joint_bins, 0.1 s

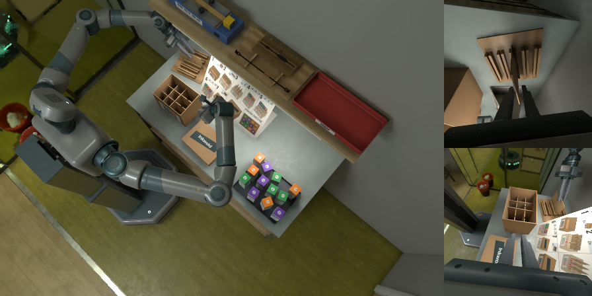R joints 90 67 -80 111 -61 75 -50, 525 -267 262, -2 57 -82, 100 4 0, 16. L joints 86 30 -98 74 115 -50 -44, 758 61 122, 14 -60 -79, 97 23 0, 22. Torso joints 753. Base. Camera 181 -809 1723, 17 22 -96, 67 -74 -5

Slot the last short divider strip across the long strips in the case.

128 128 128 128 128 128 128 32 128 128 128 128 128 128 128 44 128 128 128 128
